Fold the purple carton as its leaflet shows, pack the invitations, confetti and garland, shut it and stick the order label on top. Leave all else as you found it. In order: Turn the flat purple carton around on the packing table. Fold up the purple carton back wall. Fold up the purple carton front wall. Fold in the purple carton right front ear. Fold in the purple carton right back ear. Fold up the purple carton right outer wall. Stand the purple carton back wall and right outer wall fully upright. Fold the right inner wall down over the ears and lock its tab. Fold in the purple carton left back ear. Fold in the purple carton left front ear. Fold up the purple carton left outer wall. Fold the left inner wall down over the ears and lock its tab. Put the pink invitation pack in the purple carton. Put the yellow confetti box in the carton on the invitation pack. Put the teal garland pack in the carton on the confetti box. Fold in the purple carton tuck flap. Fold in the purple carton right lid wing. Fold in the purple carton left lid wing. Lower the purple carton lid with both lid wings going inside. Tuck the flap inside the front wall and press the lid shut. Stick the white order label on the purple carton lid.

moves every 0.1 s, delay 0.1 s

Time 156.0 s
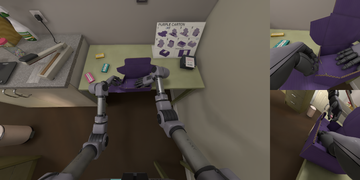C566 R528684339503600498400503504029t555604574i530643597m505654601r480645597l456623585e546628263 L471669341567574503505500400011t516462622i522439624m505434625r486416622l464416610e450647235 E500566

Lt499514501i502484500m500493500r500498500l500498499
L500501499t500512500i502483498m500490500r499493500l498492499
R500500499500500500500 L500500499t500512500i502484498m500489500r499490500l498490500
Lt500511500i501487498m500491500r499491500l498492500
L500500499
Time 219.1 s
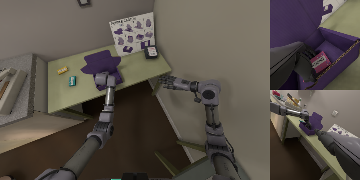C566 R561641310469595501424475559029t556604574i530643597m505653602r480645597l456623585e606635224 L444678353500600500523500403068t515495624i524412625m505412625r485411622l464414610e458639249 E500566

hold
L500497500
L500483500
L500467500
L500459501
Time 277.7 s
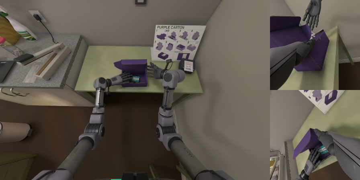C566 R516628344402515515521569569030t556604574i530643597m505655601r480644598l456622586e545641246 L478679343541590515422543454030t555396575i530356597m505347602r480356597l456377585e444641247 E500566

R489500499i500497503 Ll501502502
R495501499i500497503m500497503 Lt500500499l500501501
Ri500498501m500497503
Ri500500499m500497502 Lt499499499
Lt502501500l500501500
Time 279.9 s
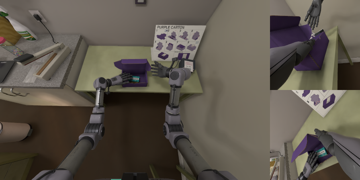C566 R526628347402515514520569569029t556604574i530643597m505653603r480645597l456622586e557640248 L478679343542590514423543453029t554396574i530356597m505347602r480356597l456378585e444641247 E500566

Lt499500500
Lt500500501l500501502
R501500499 L500503498
R507500497 L501494496
R513501494501499500500 L501484493t498499500l500501501
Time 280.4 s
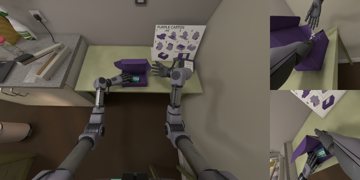C566 R528628347402515514520569569029t556604574i530643597m505653602r480645597l456622586e558640249 L478679343541590514422543454029t553396575i530356597m505347602r480356597l456378585e445641247 E500566

R514504488505495499500 L501473484496498498500t500499500
R511508483509490498500 L498468476493496496500t502500499
R508510480512487497500 L494473478489494495500t503501500l500499499
R507510480513486497500 L492481485485494493500t501500500
R507510481513485497500 L492485492483493491500t502501500
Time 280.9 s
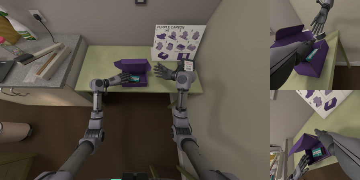C566 R533630341401516504513561578029t556604574i530643597m505653602r480645597l456622586e568642243 L477667334544589508427541446029t555396574i530356597m505347602r480356597l456378586e444645241 E500566

R507510481512486497500 L492486494483493491500t501500500
R507509480512486497500 L492487493484492492500
R507510480512486497500 L492487493484492492500t499500500
R507509480513486497500 L492487493484492492500t501500500
R506509481512486497500 L492488494484493492500t499499500
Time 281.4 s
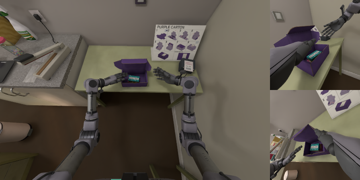C566 R537635330404523483494541591029t556604574i530643597m505653602r480645597l456622586e580643237 L474659330557581489441532426030t557397574i530356597m505347602r480356597l456378585e437645239 E500566

R505510483513486497500 L492488493484493492500t499500500
R504510486513488496500 L492488492484493491500t499500500
R501511491514489495500 L492488492484492491500
R498511496514490494500 L491488492484492492500
R494511502515491493500 L492488493483492492500
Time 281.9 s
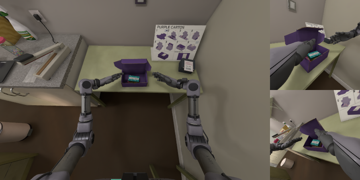C566 R539641321412536469475520595029t556604574i530643597m505653602r480645597l456622586e585643233 L470652325570567476455516412030t556396574i530356597m505347602r480356597l456378585e429644237 E500566

R493511506515492493500 L492488493484493492500
R492511507515492493500 L492488493484493492500
R492511507516492493500 L492488492484492492500
R492512507516493492500 L492488493484492492500
R492512507515493493500 L493489495484492492500
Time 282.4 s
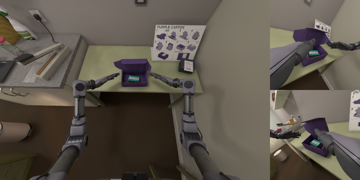C566 R536647323422555469462498592029t556604574i530643597m505653602r480645597l456622586e579643237 L466645321582548470469494405030t556397574i530356597m505347602r480356597l456378585e421644234 E500566

R492512507516493493500 L494489500484490492500
R492511507516492493500 L495489506485489493500
R492512507516493492500 L497490513487488494500
R492512507516493492500 L499491520487487496500
R492512507516493493500 L501491523487486496500
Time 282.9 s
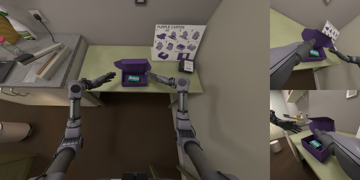C566 R532654327434572477448479583029t556604574i530643597m505653602r480645597l456622586e571643240 L464639323592530476484471405030t556397574i530356597m505347602r480356597l456378585e416643232 E500566

R493512507516493493500 L502491523487486496500
R492512506516493493500 L501491523487485496500
R491512506516493493500 L501491523487485497500
R492512506516492492500 L501490524487486497500
R492513507516492492500 L502490524487486497500
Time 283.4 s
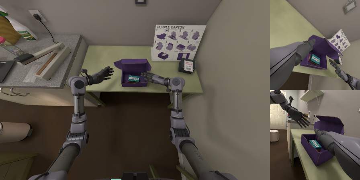C566 R529661331446584492435465568029t556604574i530643597m505653602r480645597l456622586e564644241 L464634335598520494505450413030t556397574i530356597m505347602r480356597l456378585e423642239 E500566

R492514508515493493500 L502490525488486497500
R492517510515493493500 L502491528488486497500
R494522517513494494500 L504494537491489497500
R495527524509496496500 L506495543494493498500
R498524520505498498500 L505497532
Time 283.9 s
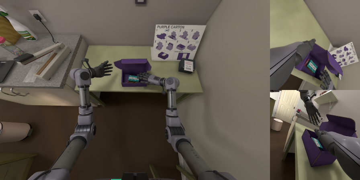C566 R525670337457590509423458548029t556604574i530643597m505653602r480645597l456622586e559643244 L465629351598515514520432429030t556397574i530356597m505347602r480356597l456378585e434639250 E500566

R499518510
R500515501
R500514500
R501507503
hold
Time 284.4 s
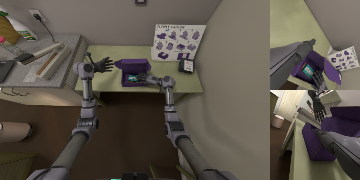C566 R524679343458590512421457544029t556604574i530643597m505653602r480645597l456622585e558640249 L467629359598515516521431431030t556397574i530356597m505347602r480356597l456378585e437635257 E500566

Rt498501500
Rt497501501
L501499500
Rt498500501 L504500501
R501505499 L509500501
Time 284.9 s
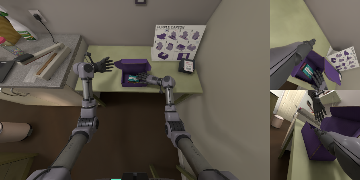C566 R524679343458590513421457544030t558603574i530643597m505653602r480645597l456622585e558640249 L467629359598515516521431431030t556397574i530356597m505347602r480356597l456378585e437635256 E500566

Rt496501500 L511500501
L511500499
L507500494
Rt496501501 L505500488
Rt498501501 L504500484
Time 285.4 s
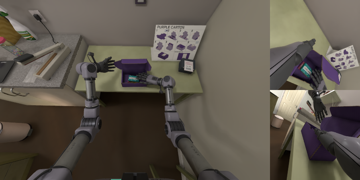C566 R524679344458590513421457544029t557603574i530643597m505653602r480645597l456622585e558640249 L471629358598515516521431431030t556397574i530356597m505346602r480356597l456378585e441635256 E500566

Rl500499501 L506500483m500501500
Rt495501501 L508500485
R501505499t495502501 L509500486m500501501
L510500487
Rt495502500 L512500488m500502502
